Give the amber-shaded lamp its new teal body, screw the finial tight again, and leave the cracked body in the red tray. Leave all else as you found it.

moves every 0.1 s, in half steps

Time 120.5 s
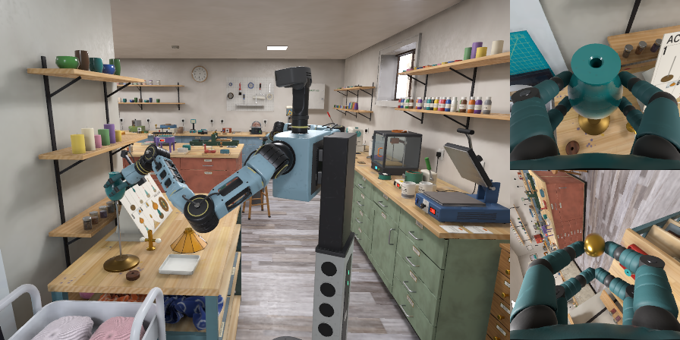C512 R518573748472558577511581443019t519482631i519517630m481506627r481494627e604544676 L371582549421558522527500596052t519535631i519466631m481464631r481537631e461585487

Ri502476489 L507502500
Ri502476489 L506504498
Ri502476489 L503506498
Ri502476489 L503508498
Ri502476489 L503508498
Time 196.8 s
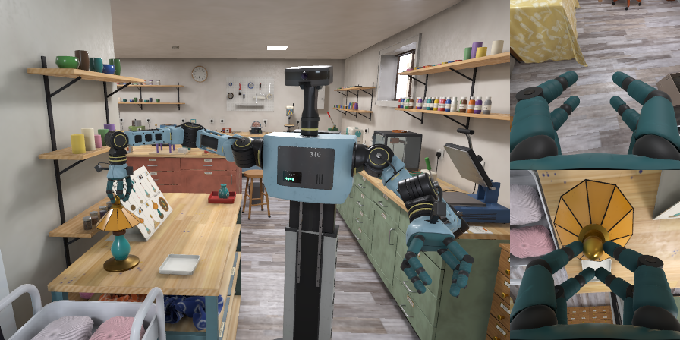C512 R375593550500600500502500600023t519479631i519518631m481507627r481492627e435538598 L585582388487558419401500517041t518529631i519471631m481471631r481529631e640589479

R501500526500356500500t500496500i500506500m500505500r500495500
R496500525500348500500i500504500
R488500521500346500500
R483498517500346500500t500501500m500506502r500494502
R482498513500346500500i500501500m500508503r500492503
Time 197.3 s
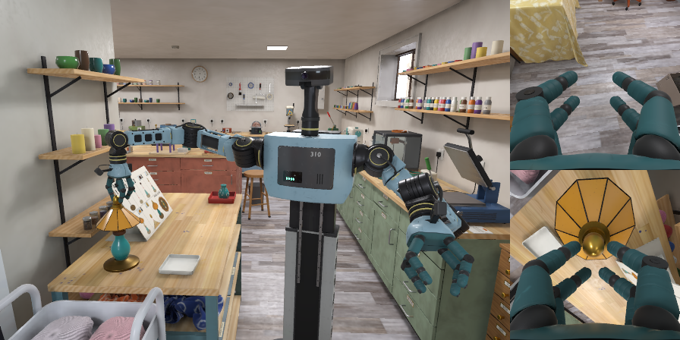C512 R372593554500600500412500548030t519476631i519522631m481514628r481486628e435538598 L586582388487558419401500517041t518529631i519471631m481471631r481529631e640589479

R480498509500346500500m500509503r500491503
R480498502501346502500m500507502r500493502
R478498496501346502500m500505501r500495501
R480498492500346500500
R482498488500346500500
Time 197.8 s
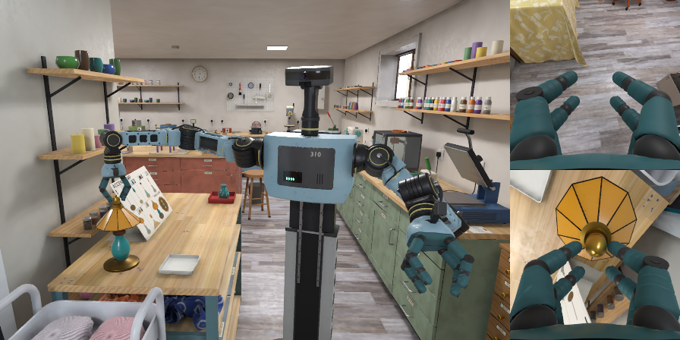C512 R368593554501600500418501443030t519477631i519523631m481522631r481478631e433540595 L586582388487558419401500517041t518529631i519471631m481471631r481529631e640589479

R486500483500346500500
R491498480498346501500
R497498478498346501500
R501498477500346503500
R507498475500346503500e493512490
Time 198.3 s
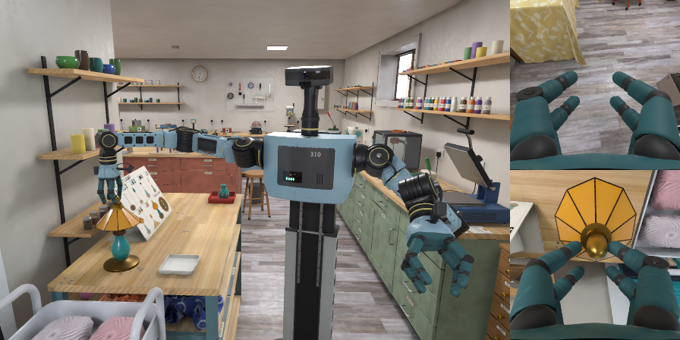C512 R366593549500600500516500401030t519477631i519523631m481522631r481477631e430542591 L586582388487558419401500517041t518529631i519471631m481471631r481529631e640589479

R511498478501346502500
R516498481500346500500
R521498485500346500500
R525498490500346500500t500506500i500495500m500496500r500504500
R527498496500346500500
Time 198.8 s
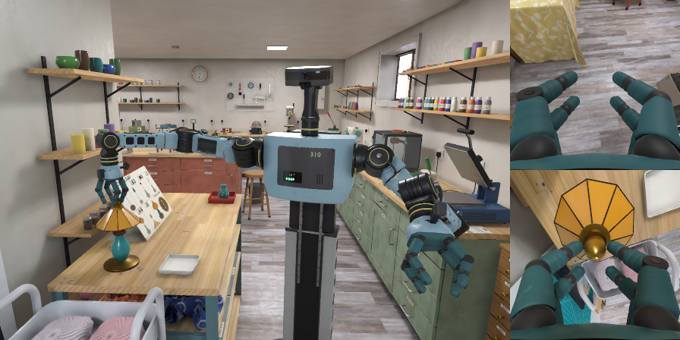C512 R369593546500600500596500471026t519479631i519521631m481521631r481479631e430543591 L586582388487558419401500517041t518529631i519471631m481471631r481529631e640589479

R526498499500356500500i500495500m500496500r500504500
R520498501500396500500t500502499i500499500m500499500r500501500
Rt500510496i500487495m500488496r500512496
Rt499519492i500475488m500476489r500524489
Rt499524488i500468482m500469483r500531483
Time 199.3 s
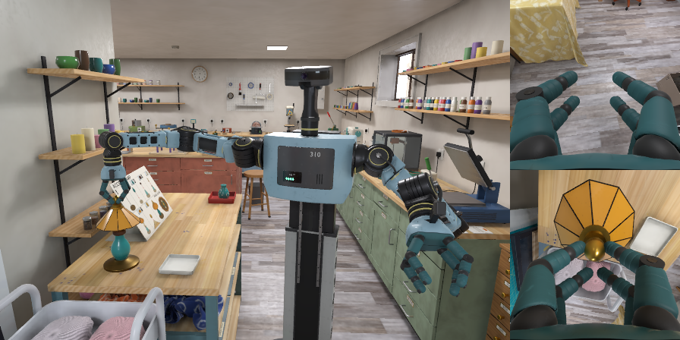C512 R371593546500600500596500527019t519482631i519518630m481506626r481494626e432542593 L585582388487558419401500517041t518529631i519471631m481471631r481529631e640589479

Rt499523489i500469483m500478487r500522487
Rt500522490i500470485m500484491r500517491
R502496499500526500500t500521491i500471486m500485492r500515492
R493496497500574500500i500472486m500486492
R487496499500618500500t500520492i500472487m500486493r500514493
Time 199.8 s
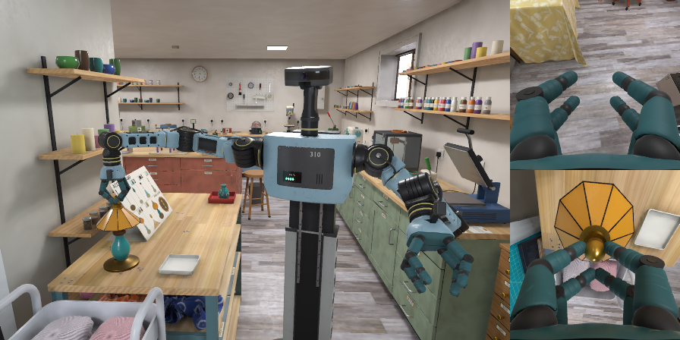C512 R370593546500600500600500505018t519483630i519517630m481505626r481495626e431542593 L585582388487558419401500517041t518529631i519471631m481471631r481529631e640589479

R482496503498644501500t500519492i500474487m500487493r500513493
R480498507498654501500t500518493i500475488m500488494r500512494
R482498513500656500500t500517494i500476490m500490495r500510495
R483498517500656500500t500515494i500478491m500492496r500508496e494510492
R486498522501656502500t500514495i500480492m500493497r500506497
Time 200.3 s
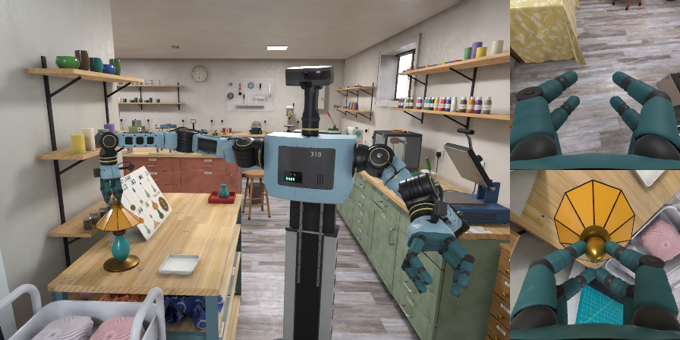C512 R367593548501600500552500414018t519483631i519518631m481506626r481494627e430543590 L586582388486558419401500517041t518529631i519471631m481471631r481529631e640589479

R490498524501658502500t500512496i500482493m500496498r500504498
R497498527501658502500t499510496i500484494m500498499r500502499
R501498529500658500500t499509497i500486495m500499500r500501500
R505498528500656500500t499508498i500488496m500501501r500499501
R511498526500656500500t500507498m500501501r500498501
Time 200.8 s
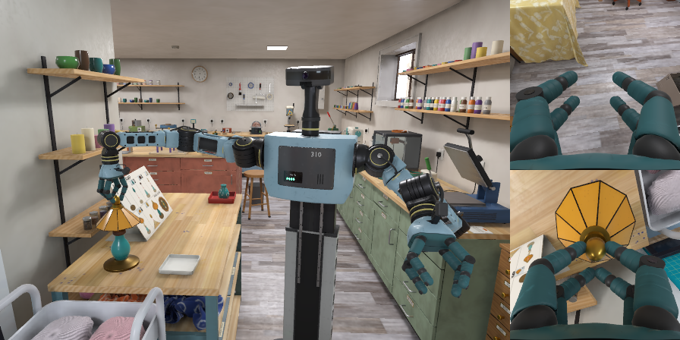C512 R367593552500600500446500416020t519483631i519519631m481507627r481493628e431542593 L586582388487558419401500517041t518529631i519471631m481471631r481529631e640589479

R514500524500656500500i500489497m500502501
R519500521500658500500t500506498i500491497m500503501r500497501
R521500517500658500500t500504499i500493498m500505502r500495502e511494519
R524498513502658499500t500503499i500494498m500506502r500494502
R526498506500658500500m500504501
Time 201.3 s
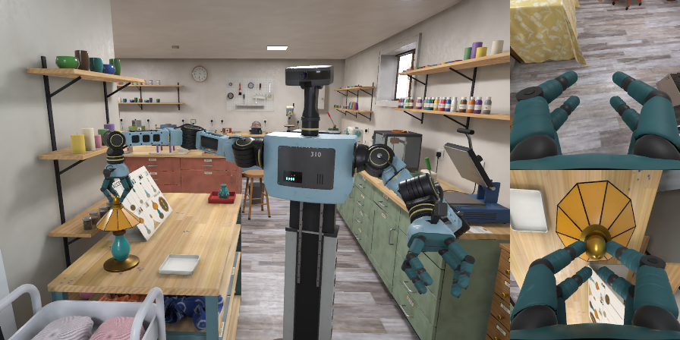C512 R371593554500600500401500512021t519482631i519520631m481512629r481488629e434540597 L586582388487558419401500517041t518529631i519471631m481471631r481529631e640589479

R524500500500656500500t499505499i500492498m500501500r500499500
R523500491500656500500t499508497i500488496m500496498r500504498
R518498485499656498500t500512496i500484494m500490496r500510496
R513500481499658498500t500513495i500483494m500490496r500510496
R508500480500658500500
